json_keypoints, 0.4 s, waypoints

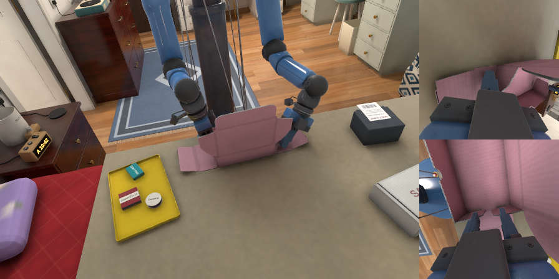R 529 -98 88, 1 21 -98, 100 5 2, 47. L 561 157 39, 23 -52 -82, -12 -85 51, 0. Base. Camera 1227 -103 716, -75 0 -66, 12 98 -14
{"right": {"points": [527.2, -122.7, 205.7, 495.3, -99.2, 87.7, 561.9, -96.1, 89.1]}, "left": {"points": [532.5, 219.4, 137.9, 559.4, 148.5, 44.4, 561.7, 165.5, 34.2]}, "base": [0.0, 0.0, 0.000]}

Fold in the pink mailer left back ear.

{"right": {"points": [531.7, -121.5, 188.2, 496.1, -98.8, 70.7, 565.2, -95.4, 70.8]}, "left": {"points": [506.3, 147.7, 140.2, 543.2, 92.0, 40.1, 545.9, 110.4, 32.8]}, "base": [-0.2, 0.0, 0.000]}
